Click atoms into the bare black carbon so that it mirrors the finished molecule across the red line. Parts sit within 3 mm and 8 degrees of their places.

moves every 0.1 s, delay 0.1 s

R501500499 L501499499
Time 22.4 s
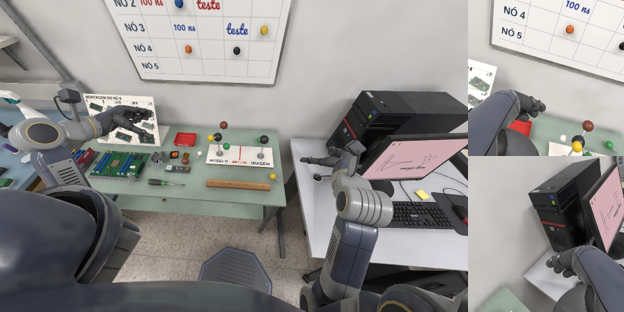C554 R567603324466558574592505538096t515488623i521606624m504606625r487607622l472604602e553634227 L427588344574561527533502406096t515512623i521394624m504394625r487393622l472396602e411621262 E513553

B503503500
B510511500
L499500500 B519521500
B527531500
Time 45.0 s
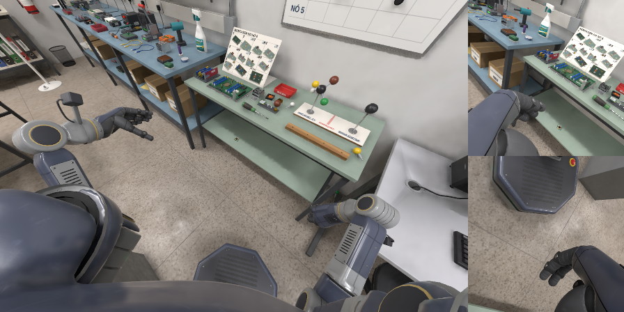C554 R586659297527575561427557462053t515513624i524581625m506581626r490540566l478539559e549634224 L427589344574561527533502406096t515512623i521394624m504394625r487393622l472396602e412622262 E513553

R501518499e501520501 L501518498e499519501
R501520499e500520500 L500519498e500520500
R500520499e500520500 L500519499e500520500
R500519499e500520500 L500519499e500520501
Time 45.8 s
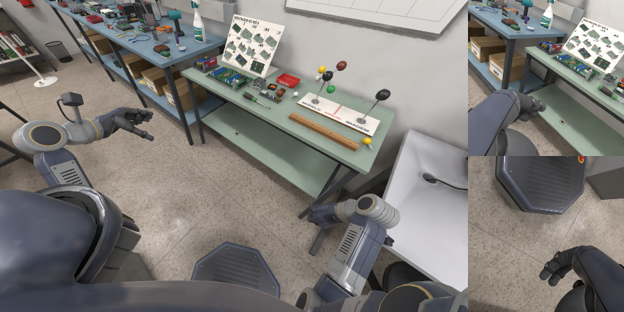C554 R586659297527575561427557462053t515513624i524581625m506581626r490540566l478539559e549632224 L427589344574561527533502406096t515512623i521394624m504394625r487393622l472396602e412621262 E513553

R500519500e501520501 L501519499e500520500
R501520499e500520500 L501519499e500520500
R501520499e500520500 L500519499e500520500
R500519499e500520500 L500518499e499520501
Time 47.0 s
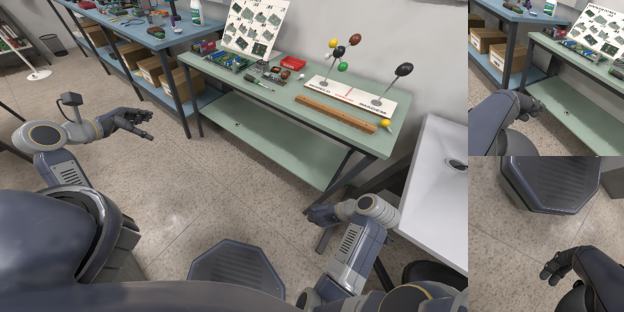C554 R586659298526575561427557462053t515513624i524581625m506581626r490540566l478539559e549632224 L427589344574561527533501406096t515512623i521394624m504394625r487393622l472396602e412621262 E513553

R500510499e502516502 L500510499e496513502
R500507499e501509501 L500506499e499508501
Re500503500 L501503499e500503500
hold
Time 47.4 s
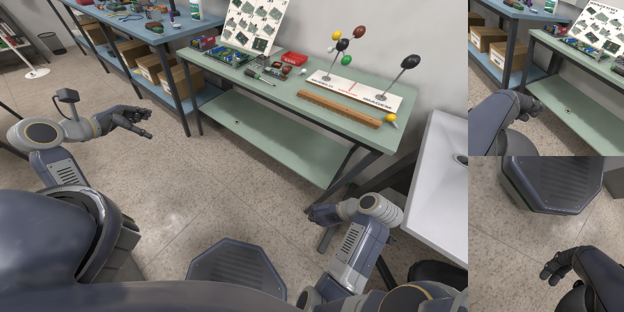C554 R586657297526575561427557462053t515513624i524581625m506581626r490540566l478539559e550633225 L427587344574561527533501406096t515512623i521394624m504394625r487393622l472396602e410621263 E513553

R500501500
hold
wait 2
R500501499 L500500499
R500504499e500504500 L500503499e500504501
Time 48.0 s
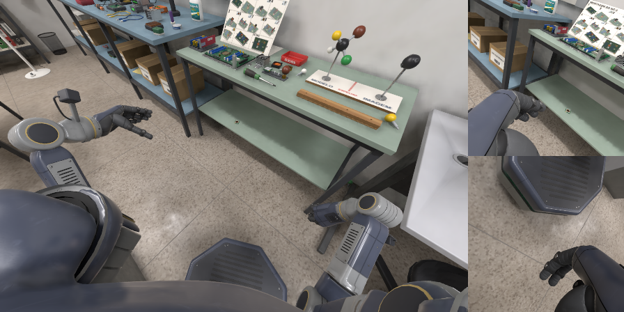C554 R586657298527575561427557462053t515513624i524581625m506581626r490540566l478539559e550634225 L427588344574561527533501406096t515512623i521394624m504394625r487393622l472396602e410621263 E513553

R501507499e500508500 L500507499e500508501
R501510499e500511500 L501510500e500511500
R500513500e500514500 L501513499e500514500
R500517499e500518500 L500517499e500518500
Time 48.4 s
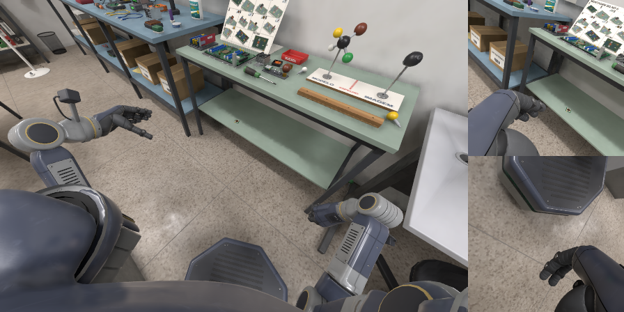C554 R586657297527575561427557462053t515513624i524581625m506581626r490540566l478539559e550634225 L427588344574561527533502406096t515512623i521394624m504394625r487393622l472396602e410621263 E513553

R500520499e500520500 L500519499e500520500
R500523500e499520499 L500522499e502522499
R500526500e498520498 L501525499e505523498
R500523499e499520499 L501522499e503522499
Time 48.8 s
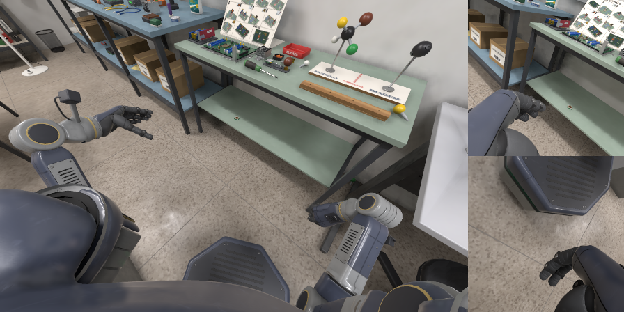C554 R586658297527575561427557462053t515513624i524581625m506581626r490540566l478539559e550635225 L427588344574561527533501406096t515512623i521394624m504394625r487393622l472396602e411623262 E513553

R500521499e500520500 L500520499e500520500
R500519499e500520500 L500519499e499520500
R500519499e500520500 L500519499e500520500
R500520499e500520500 L501519499e500520500
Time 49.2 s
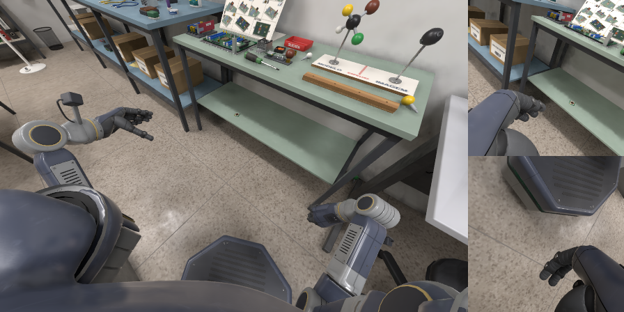C554 R586659297527575561427557462053t515513624i524581625m506581626r490540566l478539559e549634224 L427589344574561527533501406096t515512623i521394624m504394625r487393622l472396602e412622262 E513553

R500521500e500520500 L501520499e501521500
R501520500e501520501 L500519499e500520500
R501518499e501520501 L500518499e499519500
R500519499e500520500 L500519499e500520500
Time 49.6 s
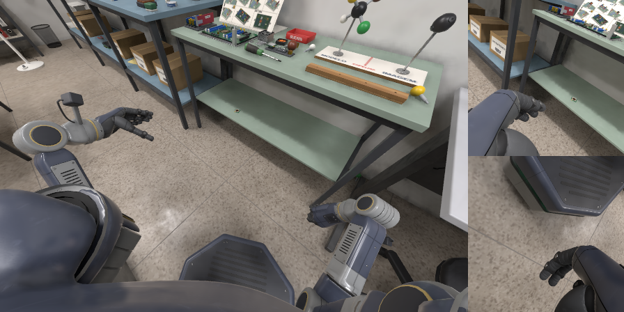C554 R586659298527575561427557462053t515513624i524581625m506581626r490540566l478539559e549634224 L427589344574561527533502406096t515512623i521394624m504394625r487393622l472396602e412622262 E513553

R500520500e500520500 L500519499e500520500
R500519500e500520500 L500519500e499519500
R500518499e500520501 L500518500e499519500
R500520499e500520500 L501520499e501520500
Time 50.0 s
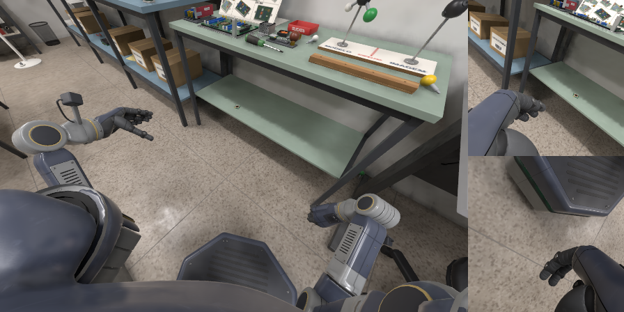C554 R586659298527575561427557462053t515513624i524581625m506581626r490540566l478539559e549634225 L427589344574561527533501406096t515512623i521394624m504394625r487393622l472396602e412622262 E513553

R500521499e500520500 L501520499e501521500
R500520500e501520500 L500519499e499520501
R501520500e500520500 L500519499e500520500
R500520500e500520500 L500519499e500520500
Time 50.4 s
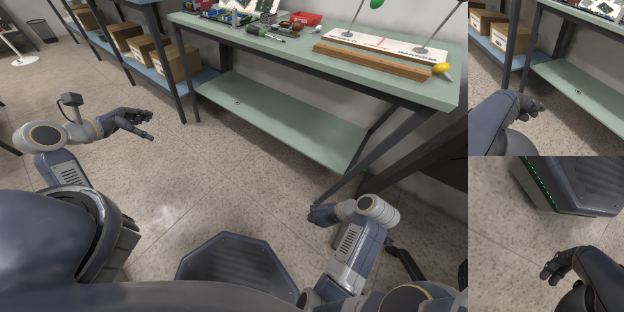C554 R586659297526575561427557462053t515513624i524581625m506581626r490540566l478539559e549635224 L427589344574561527533502406096t515512623i521394624m504394625r487393622l472396602e412623262 E513553

R500519499e500520500 L500518499e499520500
R500519499e500520500 L500519499e500520500
R500519500e500520500 L501519500e500520500
R500520500e500520500 L501520500e500520500
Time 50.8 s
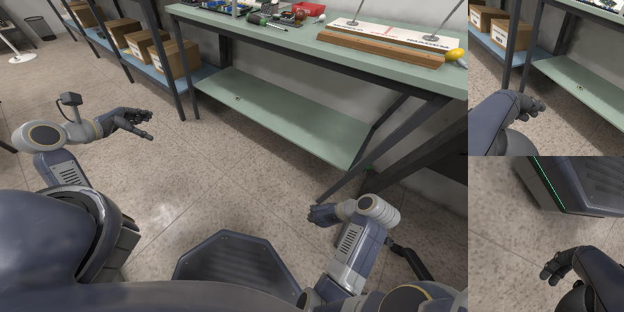C554 R586659297527575561427557462053t515513624i524581625m506581626r490540566l478539559e549634225 L427589344574561527533502406096t515512623i521394624m504394625r487393622l472396602e412622262 E513553

R501520499e500520500 L500520499e500520500
R500520499e500520500 L500520499e501520500
R500520500e500520500 L500519499e500520500
R500519500e501520501 L500518499e499519501
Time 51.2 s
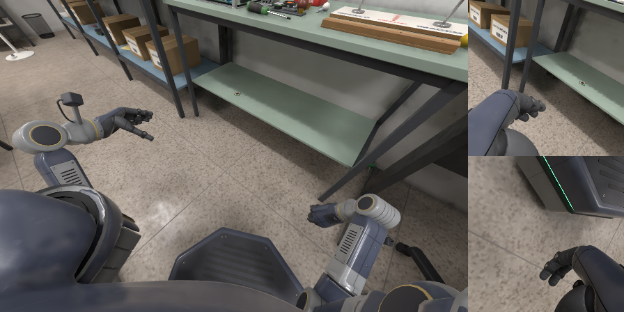C554 R586659297526575561427557462053t515513624i524581625m506581626r490540566l478539559e549634225 L427590344574561527533501406096t515512623i521394624m504394625r487393622l472396602e412622262 E513553

R500519500e500520500 L500519499e499520500
R500519500e500520500 L501519500e500520500
R501519499e500520500 L501518500e500519501
R500519499e500520500 L500518499e499519501
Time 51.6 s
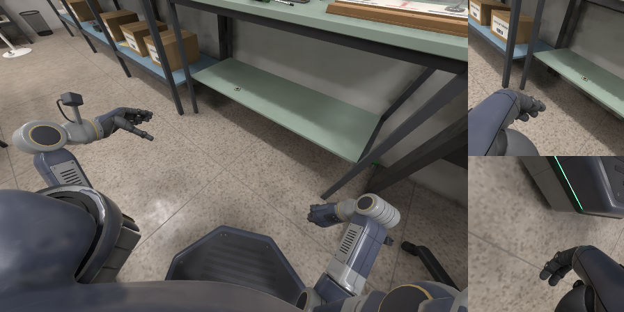C554 R586659298527575561427557462053t515513624i524581625m506581626r490540566l478539559e549634225 L427589344574561527533501406096t515512623i521394624m504394625r487393622l472396602e412622262 E513553

R500520500e500520500 L500520499e500520500
R500520500e500520500 L500519499e500520500
R500517500e501520501 L500516500e498518501
R500513499e502520502 L500513500e495516502
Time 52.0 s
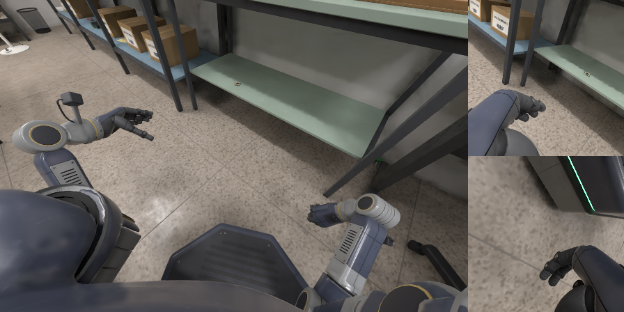C554 R586659298527575561427557462053t515513624i524581625m506581626r490540566l478539559e549634225 L427589344574561527533501406096t515512623i521394624m504394625r487393622l472396602e412622262 E513553

R500510499e502515502 L501510499e497513502
R500507500e501509501 L501506499e499508501
L500503499
hold
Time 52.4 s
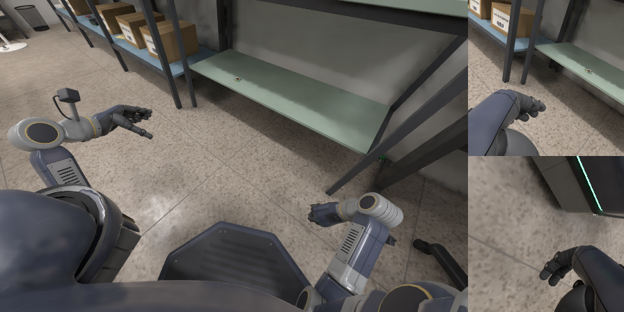C554 R586657297526575561427557462053t515513624i524581625m506581626r490540566l478539559e550634225 L427587344574561527533501406096t515512623i521394624m504394625r487393622l472396602e410621263 E513553

L500500500
hold
hold
hold
E489496
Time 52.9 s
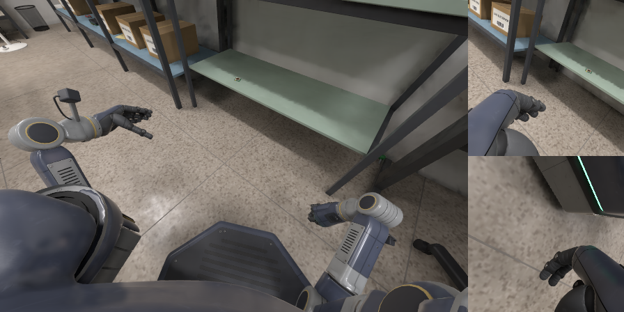C554 R586657297527575561427557462053t515513624i524581625m506581626r490540566l478539559e550634225 L427588344574561527533501406096t515512623i521394624m504394625r487393622l472396602e410621263 E513553

E464488
E430476
E398465
E377458
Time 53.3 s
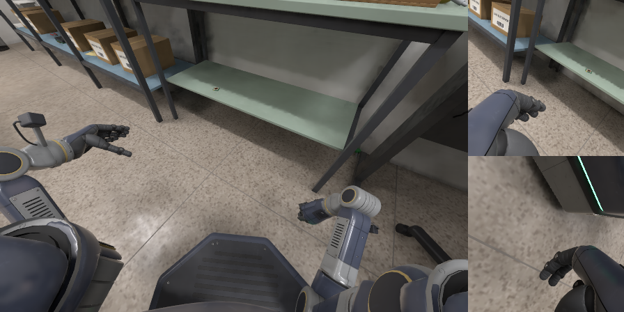C550 R572658312515575565436557449053t515513624i524581625m506581626r490540566l478539559e550635234 L407589328568561540550501413096t515512623i521394624m504394625r487393622l472396602e405623245 E502550

E370455
E378458
E400466
E435478
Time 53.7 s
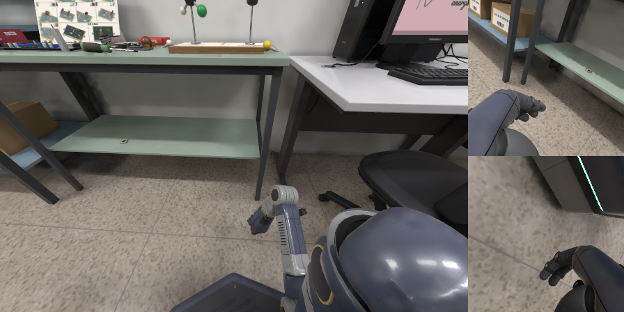C540 R524662334483575564467557425053t515513624i524581625m506581626r490540566l478539559e541639255 L370593272541561567585501447096t515512623i521394624m504394625r487393622l472396602e408627197 E474540

hold
hold
hold
hold
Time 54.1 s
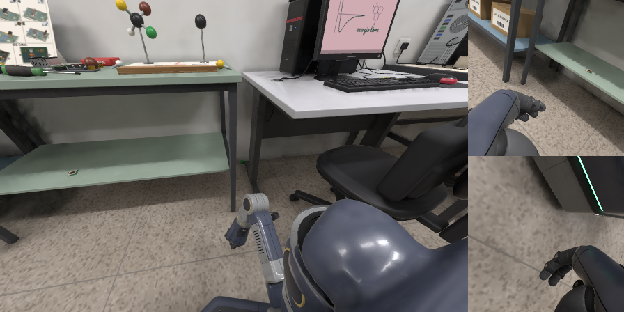C536 R499664336469575559485557419053t515513624i524581625m506581626r490540566l478539559e533641263 L363595241525561575594501467096t515512623i521394624m504394625r487393622l472396602e417629177 E461536

hold
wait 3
R500500501500502500500
R499500503500504501500
R498499505500505501500
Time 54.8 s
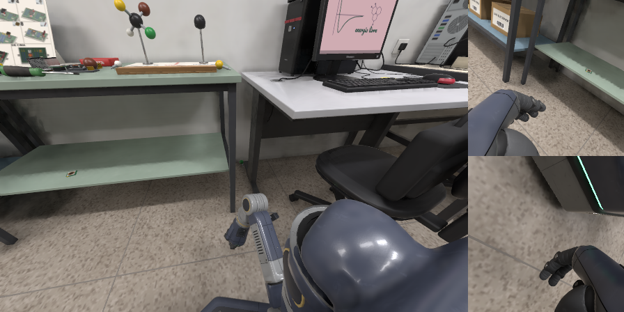C536 R498664337470575559483557419053t515513624i524581625m506581626r490540566l478539559e533641263 L363595241525561575594501467096t515512623i521394624m504394625r487393622l472396602e417629177 E461535

R497499507499508501500
R496499508499510501500
R495499509499512502500
R495498510499514502500
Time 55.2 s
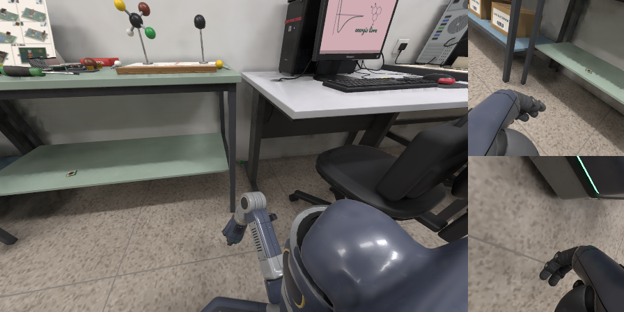C536 R497664340477575562472556422053t515513624i524581625m506581626r490540566l478539559e533641266 L363595241525561575594501467096t515512623i521394624m504394625r487393622l472396602e417629177 E461535

R494498512498516502500
R494498513498518503500e505500511
R494498513498520504500e507500511
R495499514497522505500e505499512
